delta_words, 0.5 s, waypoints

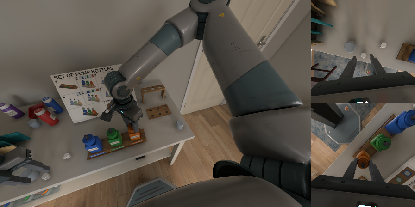R -111 459 259, 1 100 0, -82 0 58, 42. L -489 524 71, 0 100 0, 75 0 66, 52. Base. Camera 1383, 1 74 67, 100 -1 0

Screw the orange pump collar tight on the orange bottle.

R up 1 cw 1 open 12 L right 0 B500501500
